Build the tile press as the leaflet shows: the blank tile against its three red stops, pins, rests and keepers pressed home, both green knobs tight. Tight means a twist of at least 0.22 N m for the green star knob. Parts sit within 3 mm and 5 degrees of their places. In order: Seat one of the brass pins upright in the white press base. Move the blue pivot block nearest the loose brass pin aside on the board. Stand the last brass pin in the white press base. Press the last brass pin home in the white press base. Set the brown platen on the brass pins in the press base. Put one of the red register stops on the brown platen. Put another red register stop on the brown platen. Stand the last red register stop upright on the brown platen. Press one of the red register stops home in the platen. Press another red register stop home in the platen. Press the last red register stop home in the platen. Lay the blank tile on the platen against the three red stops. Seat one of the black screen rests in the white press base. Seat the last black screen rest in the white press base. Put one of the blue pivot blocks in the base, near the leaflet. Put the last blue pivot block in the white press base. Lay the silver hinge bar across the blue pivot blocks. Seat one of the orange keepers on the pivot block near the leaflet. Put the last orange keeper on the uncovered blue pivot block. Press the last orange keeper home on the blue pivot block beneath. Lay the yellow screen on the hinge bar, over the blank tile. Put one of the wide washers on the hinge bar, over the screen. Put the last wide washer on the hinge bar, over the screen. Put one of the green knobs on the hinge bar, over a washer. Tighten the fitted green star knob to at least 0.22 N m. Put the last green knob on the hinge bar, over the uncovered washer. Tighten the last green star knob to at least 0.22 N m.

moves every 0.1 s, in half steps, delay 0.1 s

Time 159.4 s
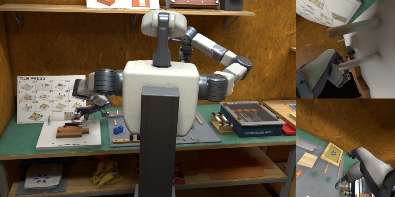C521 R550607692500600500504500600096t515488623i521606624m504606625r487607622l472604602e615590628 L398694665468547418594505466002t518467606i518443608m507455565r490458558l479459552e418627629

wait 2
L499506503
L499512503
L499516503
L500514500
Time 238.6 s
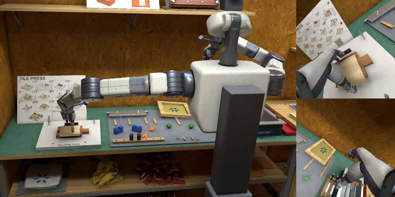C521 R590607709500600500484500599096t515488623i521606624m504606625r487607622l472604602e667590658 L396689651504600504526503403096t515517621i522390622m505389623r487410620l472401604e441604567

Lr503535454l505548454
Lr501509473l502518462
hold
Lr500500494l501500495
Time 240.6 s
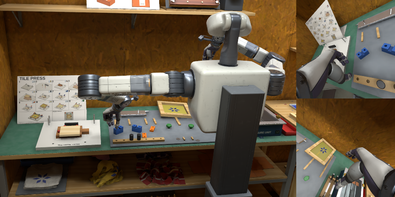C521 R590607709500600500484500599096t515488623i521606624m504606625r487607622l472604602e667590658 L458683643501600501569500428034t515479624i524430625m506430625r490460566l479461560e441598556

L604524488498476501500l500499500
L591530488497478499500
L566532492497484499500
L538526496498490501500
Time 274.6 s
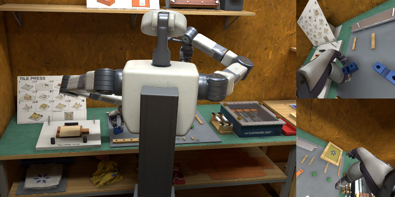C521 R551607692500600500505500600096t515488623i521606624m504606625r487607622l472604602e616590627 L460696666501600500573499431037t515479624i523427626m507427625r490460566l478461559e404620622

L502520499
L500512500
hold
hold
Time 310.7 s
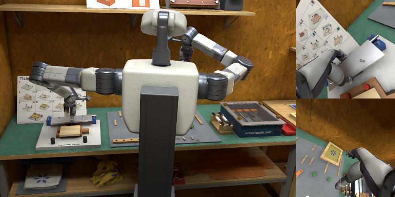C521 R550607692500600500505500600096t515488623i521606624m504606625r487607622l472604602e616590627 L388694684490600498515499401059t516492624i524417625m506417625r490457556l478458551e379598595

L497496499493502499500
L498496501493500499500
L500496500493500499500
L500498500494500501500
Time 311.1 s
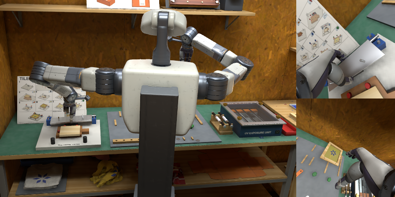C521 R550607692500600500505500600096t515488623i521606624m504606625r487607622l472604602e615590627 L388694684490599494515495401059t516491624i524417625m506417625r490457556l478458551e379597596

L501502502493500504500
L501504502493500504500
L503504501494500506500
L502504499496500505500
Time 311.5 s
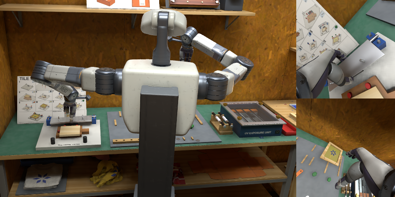C521 R550607692500600500505500600096t515488623i521606624m504606625r487607622l472604602e616590627 L388694684489599489515491402059t516491624i524417625m506417625r490457556l478458551e380597599

L502504499
L502504499496500502500
hold
hold
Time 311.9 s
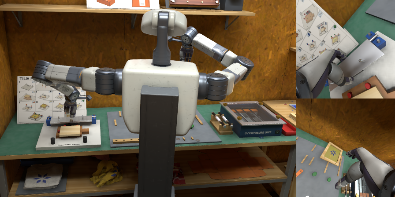C521 R551607692500600500505500600096t515488623i521606624m504606625r487607622l472604602e615590627 L388694684486598488515490402059t516492624i524418625m506417625r490457556l478458551e381597600

hold
hold
L499502498t500484499i499508500m500508499
Lt501500500i500501500m500501500
L500498500t500502500i500498500m500498500
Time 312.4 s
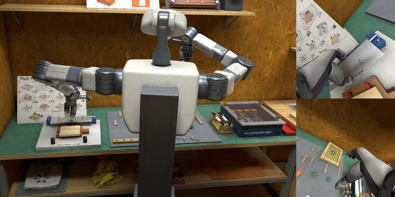C521 R551607692500600500505500600096t515488623i521606624m504606625r487607622l472604602e616590627 L388695684486598487515489402059t516492624i524417625m506417625r490457556l478458551e381597600

Lt500504500i500496500m500496500
L502492499t500509500i500490500m500489500r500501502l500501501
Lt499507500m500492500r501503503l501502505
Lt499503500i500495500r500502506l500501504
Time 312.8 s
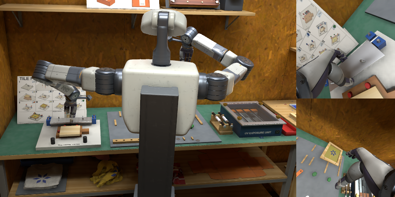C521 R551607692500600500505500600096t515488623i521606624m504606625r487607622l472604602e616590627 L388694684486598487515489402070t516497624i524412626m506412625r490458556l478458551e381597600

Lr500501504l501502504
Lt500498500l501501504
L500500500r500500502l501501504
Lr500500502
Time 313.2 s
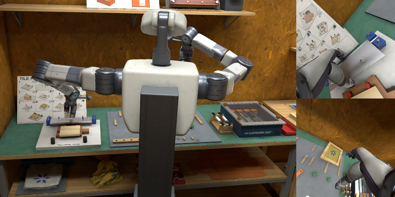C521 R550607692500600500505500600096t515488623i521606624m504606625r487607622l472604602e616590627 L388694684486598487515489402078t515501624i524407625m506407625r490460562l479461556e381597600

Lr500500502
Lr500500502l500500501
Lr500500502
Lr500500502
L500502500
hold
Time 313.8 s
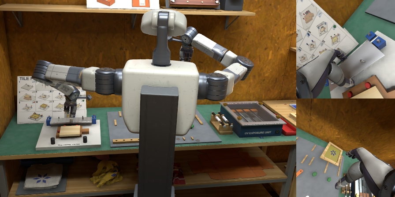C521 R551607692500600500505500600096t515488623i521606624m504606625r487607622l472604602e616590627 L388694684486598487515489402077t515500624i524407625m506407625r490460566l479461559e381597600

hold
hold
L500488500
L502474499500502500500t500494500i500506500m500506500
L516456496501512497500t500488500i500512500m500512500
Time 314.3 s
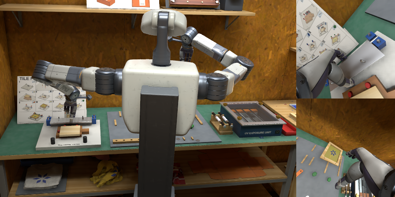C521 R551607692500600500505500600096t515488623i521606624m504606625r487607622l472604602e616590627 L388693684486598487515489402077t515500624i524407626m506407625r490460566l479461559e381597600

L534444491501524497500t500488500i500511500m500512500
L558442485500532496500t500489500i500511500m500512500
L580448480500538496500t500489500i500511500m500510500
L593458476499540494500i500505500m500505500e492486484
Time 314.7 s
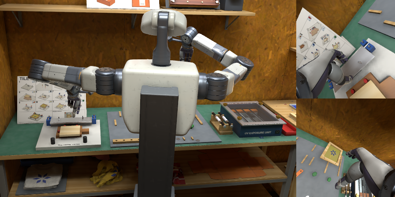C521 R550607692500600500505500600096t515488623i521606624m504606625r487607622l472604602e616590627 L396683682486598489499489401049t515486624i524421626m506422625r490460566l479461559e378594594

L598468475499540494500t500498500i500505500m500504500e495486491
Re501498497 L600476475499540494500i500501500m500501500e501488502
L603486473499540494500t500495499i499505499m500504499r500500499
L606488473500542496500t500498500i500501500m500501500r500499500
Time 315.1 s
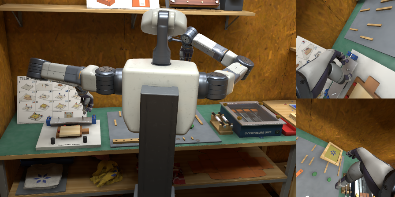C521 R551607692500600500505500600096t515488623i521606624m504606625r487607622l472604602e616590627 L415677677487599493472489405039t515481624i524427626m506427625r490460566l479461559e377591592

L606490473499540494500t500493499i499504499m500504499r500500499l500500499
L603494473499540494500t500501500i500499500m500499500r500500501l501500500
L603498473499540494500
L603502473500542496500l500500501e521494541
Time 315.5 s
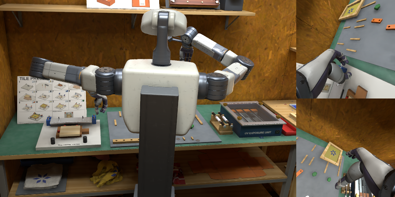C521 R551607692500600500505500600096t515488623i521606624m504606625r487607622l472604602e616590627 L435675672489599496447490416032t515477624i523430625m506429625r490460566l479461559e379591595

L606504473499542494500e526494550
L604506474499540494500e531494554
L604508474499540494500
L603512473499540494500
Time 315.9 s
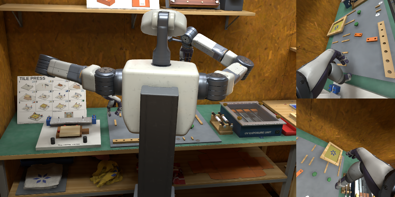C521 R551607692500600500505500600096t515488623i521606624m504606625r487607622l472604602e616590627 L455676667491600498425492434036t515479624i524428625m506428625r490460566l478461560e383590604

L601516474499540494500
L601520474499540494500
L601524476500540496500e554512564
L600530475500540496500e561514565
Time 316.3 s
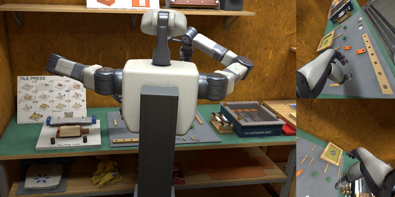C521 R551607692500600500505500600096t515488623i521606624m504606625r487607622l472604602e616590627 L475679662494600499410495456036t515479624i524428625m506428625r490460566l478461560e391592615

L598536475499540494500e564522561
L587548477499540494500e565536554
L574556481501536493500
L550556487500530496500
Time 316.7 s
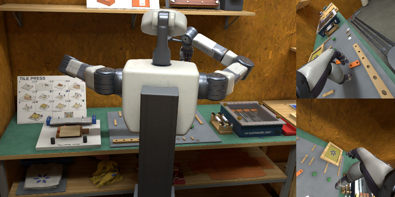C521 R551607692500600500505500600096t515488623i521606624m504606625r487607622l472604602e616590627 L494687657497600500402498482036t515479624i524428625m506428625r490460566l478461560e404596628

L528548492500522496500
L510528497
hold
hold
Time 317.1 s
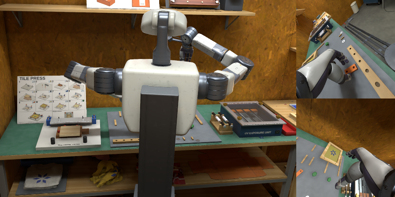C521 R551607692500600500505500600096t515488623i521606624m504606625r487607622l472604602e616590627 L499695656500600500400500494036t515479624i524428625m506428625r490460566l478461560e410605631

hold
hold
L499514503
L499524503
L501530502
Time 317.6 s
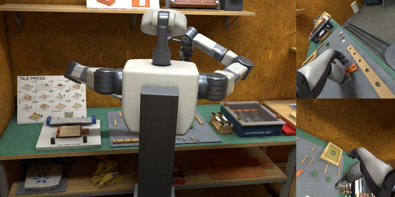C521 R551607692500600500505500600096t515488623i521606624m504606625r487607622l472604602e616590627 L499697656500600500400500494036t515479624i524428625m506428625r490460566l478461560e410605631

L501524502
L500522500
L500520500
L500514500
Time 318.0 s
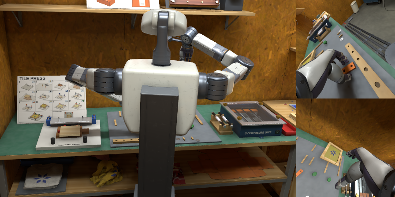C521 R551607692500600500505500600096t515488623i521606624m504606625r487607622l472604602e616590627 L499701656500600500400500494036t515479624i524428625m506428625r490460566l478461560e411609631

hold
hold
Lt500495500i500504500m500504500
hold
Li500504500m500504500
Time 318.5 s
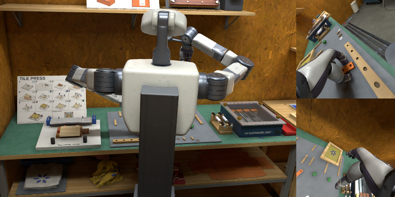C521 R551607692500600500505500600096t515488623i521606624m504606625r487607622l472604602e616590627 L499703656500600500400500494034t515478624i524429625m506428625r490460566l478461560e411610631

Lt500497500i500504500m500504500
Lt500497500i500504500m500504500
Li500504500m500504500
Lt500497500i500504500m500504500
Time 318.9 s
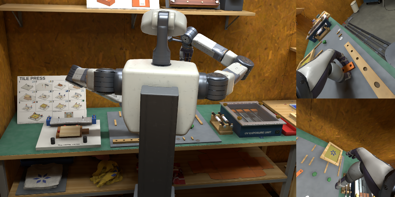C521 R551607692500600500505500600096t515488623i521606624m504606625r487607622l472604602e616590627 L499703656500600500400500494024t515473624i524434625m506434625r490460566l478461560e411610631

Lt500501500i500504500m500504500
Lt500495499i500502499m500501499r500500499
Lt501484496i499506498m500505498r500500497l501500498
Lt503473491i498510497m500509496
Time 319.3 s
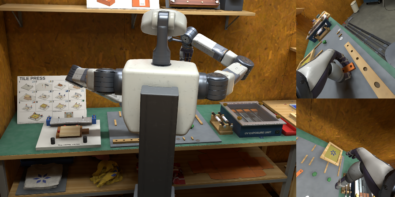C521 R551607692500600500505500600096t515488623i521606624m504606625r487607622l472604602e616590627 L499703656500600500400500494021t515474624i524437625m506437625r490460566l478461560e411610631

Lt503473490i498512496m500512495r500500497l501499497
Lt503473490i498514495m499514494r500500497l501500497
Li498515495r500500497
Lr500500497l500500498
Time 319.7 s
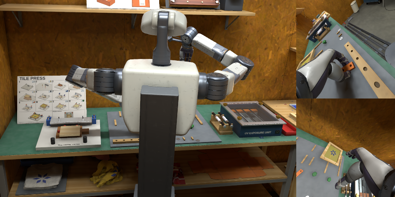C521 R551607692500600500505500600096t515488623i521606624m504606625r487607622l472604602e616590627 L499703656500600500400500494018t515470624i524437625m507436625r490460562l479460557e411610631

Lr500500497l500500498
hold
Lr500499497l500499498
L500494500
L500484500e500482504
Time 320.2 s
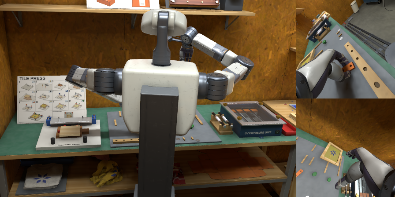C521 R551607692500600500505500600096t515488623i521606624m504606625r487607622l472604602e616590627 L499703656500600500400500494018t515470624i523437625m506437625r490460559l479460554e411610631

L496468500500492500500r500499499l500499498e493464504
L488458502500480500500e487452500
L473452505500468500500e472446490
L459454508500462500500r499499499l500499499e457460475
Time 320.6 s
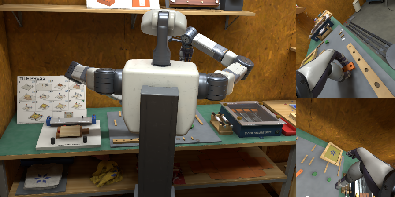C521 R551607692500600500505500600096t515488623i521606624m504606625r487607622l472604602e616590627 L498698656500600500401500489018t515470624i523437625m506437625r490459557l478459551e410604631

L446458508500458500500e442476458
L438462510500456500500e436492448
L434468512500456500500
L432474513498456501500
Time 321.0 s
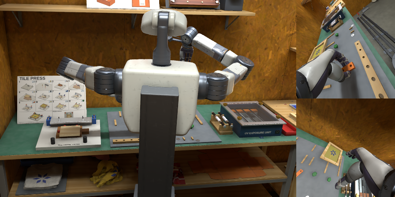C521 R551607692500600500505500600096t515488623i521606624m504606625r487607622l472604602e616590627 L489689658500600501407500463018t515470624i523437625m506437625r490458556l478458551e400599625

L432478513498456501500
L431480514500456500500
L430482512500456500500
L430484512500458500500
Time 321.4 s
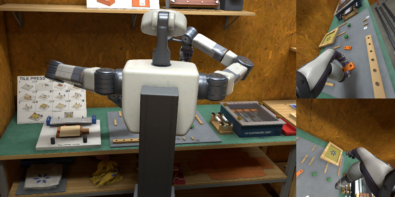C521 R551607692500600500505500600096t515488623i521606624m504606625r487607622l472604602e616590627 L475684661500600500422500437018t515470624i523437625m506437625r490458556l478458551e390600613

L430486512500458500500
L432488513500458500500
L431490514500456500500
L431490514500456500500
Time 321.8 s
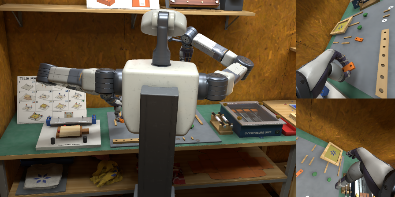C521 R551607692500600500505500600096t515488623i521606624m504606625r487607622l472604602e616590627 L462681663500600500443500418018t515470624i523437625m506437625r490458556l478458551e383601603

L428490513499456503500e482490466
L428488513499456503500
L428490513500456500500
L430492512500456500500
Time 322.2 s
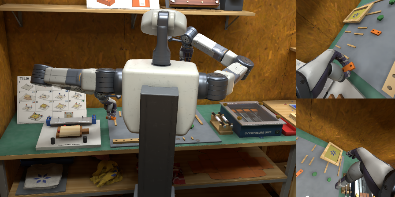C521 R551607692500600500505500600096t515488623i521606624m504606625r487607622l472604602e616590627 L448679666499600500469499405018t515470624i523437625m506437625r490458556l478458551e379600596

L430494512500458500500
L429496515501458502500
L428498513500456500500
L428496513500456500500
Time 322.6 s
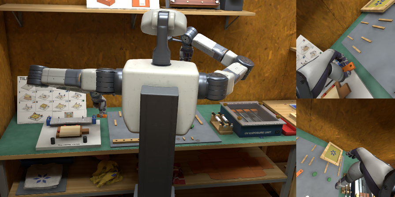C521 R551607692500600500505500600096t515488623i521606624m504606625r487607622l472604602e616590627 L434678668500600500498500400018t515470624i523437625m506437625r490458556l478458551e377599590

L428496513500456500500
L428496513499456503500
L428496513499458503500
L428496513500458500500
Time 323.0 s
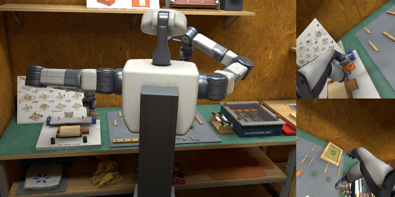C521 R551607692500600500505500600096t515488623i521606624m504606625r487607622l472604602e616590627 L420677671500600500527500404018t515470624i523437625m506437625r490458556l478458551e376599588

L428500513500456500500
L429500515500456500500e501496506
L429502515500458500500e503496510
L429502515501458502500e503498510
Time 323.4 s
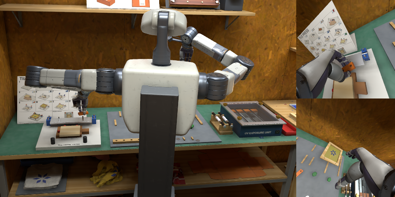C521 R551607692500600500505500600096t515488623i521606624m504606625r487607622l472604602e616590627 L406677673500600499554499416018t515470624i523437625m506437625r490458556l478458551e376599588

L430502512501456502500e505500513
L428502513500456500500
L428502513500456500500
L430504512498458501500
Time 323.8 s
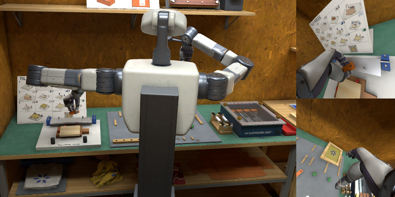C521 R551607692500600500505500600096t515488623i521606624m504606625r487607622l472604602e616590627 L392677676500600500576500435018t515470624i523437625m506437625r490458556l478458551e377598590

L430504512498458501500
L428506513500456500500
L429508515501456502500
L428510513501456502500
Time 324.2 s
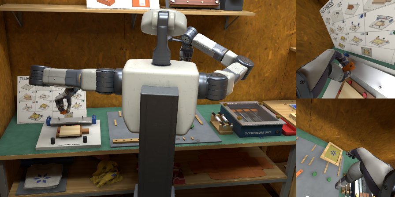C521 R551607692500600500505500600096t515488623i521606624m504606625r487607622l472604602e616590627 L378678679501600499591499459018t515470624i523437625m506437625r490458556l478458551e378600594

L431512514500458500500
L431514511500458500500e521506539
L432518513500458500500t502473490m500512495r500499500
L434520512501458502500
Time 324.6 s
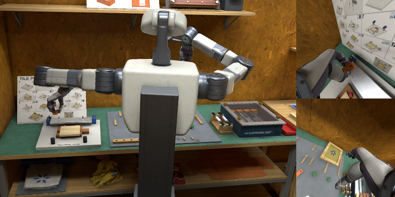C521 R551607692500600500505500600096t515488623i521606624m504606625r487607622l472604602e616590627 L365681681501600500599499487018t515470624i523437625m506437625r490458556l478458551e382602600

L447526510499462503500
L463528506498470501500
L480522504500482500500
hold
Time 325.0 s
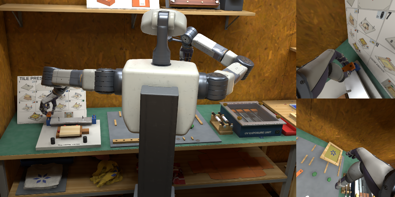C521 R551607692500600500505500600096t515488623i521606624m504606625r487607622l472604602e616590627 L354685683501600499599499512018t515470624i523437625m506437625r490457556l478458550e388606609

L498502501501498502500
L500498500
hold
hold
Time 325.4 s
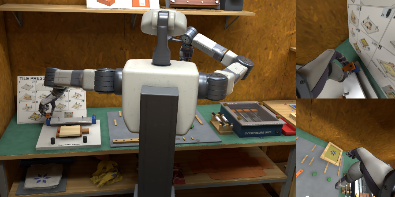C521 R551607692500600500505500600096t515488623i521606624m504606625r487607622l472604602e616590627 L353687683500600500599500516018t515470624i523437625m506437625r490457556l478458550e389607611

L501506502498498501500
L503512501499496503500
L503516501
L500516500
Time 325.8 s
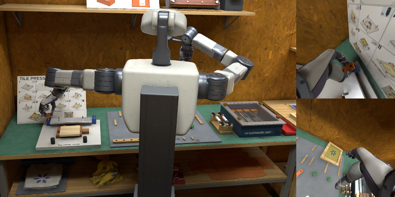C521 R551607692500600500505500600096t515488623i521606624m504606625r487607622l472604602e616590627 L353688683500600499599500517018t515470624i523437625m506437625r490457556l478458550e390608612

hold
L500506500
hold
hold
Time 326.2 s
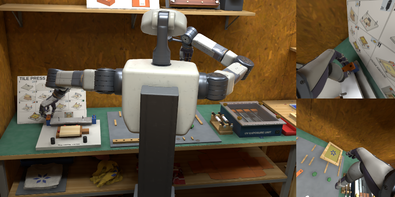C521 R551607692500600500505500600096t515488623i521606624m504606625r487607622l472604602e616590627 L353690683499600499598501518018t515470624i523437625m506437625r490457556l478458550e391609612

hold
L500504500t504471489i498515495m499514494
L500508500
L500512500
L500514500
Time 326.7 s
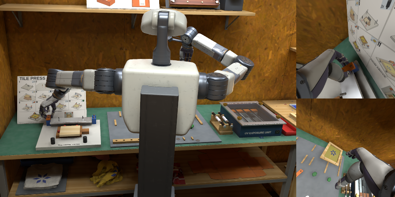C521 R551607692500600500505500600096t515488623i521606624m504606625r487607622l472604602e616590627 L353691683499600499598501518018t515470624i524437625m506437625r490457556l478458550e391609612

L500518500
L500524500
L501528502
L500530500
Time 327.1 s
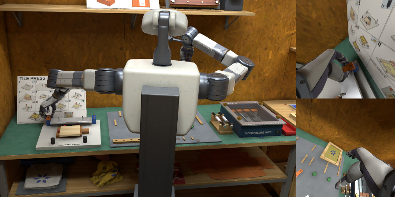C521 R551607691500600500505500600096t515488623i521606624m504606625r487607622l472604602e616590627 L353691683499600500598501518018t515470624i524438625m506437625r490457556l478458550e391610613

L499522503
L499514503
L499506503
L500502500t503477492i498511496m500510496
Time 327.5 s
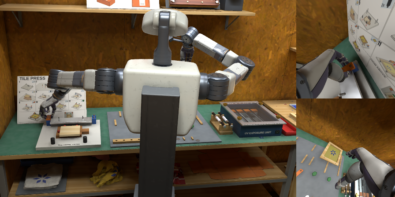C521 R551607691500600500505500600096t515488623i521606624m504606625r487607622l472604602e616590627 L353691683499600500598501518018t515470624i524438625m505437625r490457556l478458550e392610613

L500500500t501492498i499504499m500504499
L500498500t500501500i500499500m500499500
Lt500503500i500497500m500497500
L501498502t500504500i500495500m500495500
